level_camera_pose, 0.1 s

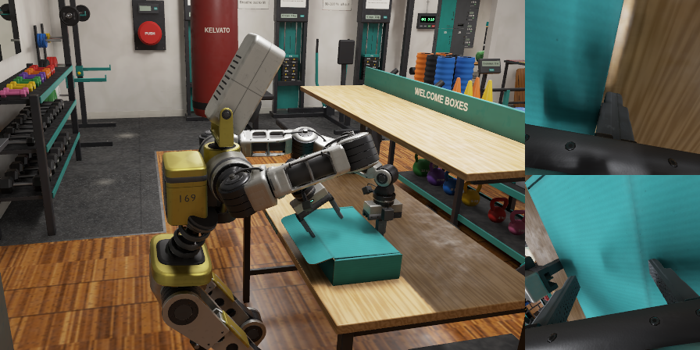R 204 631 1369, 54 83 12, -81 55 -18, 92. L 387 698 1423, 0 100 0, 98 0 22, 0. Base. Camera 750, 1 33 94, 100 -2 0
R551658592554583512419555482092 L597675606500600500598500522000 B500500500

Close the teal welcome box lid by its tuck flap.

R551656592555583512419556482096 L596675605500600500598500522000
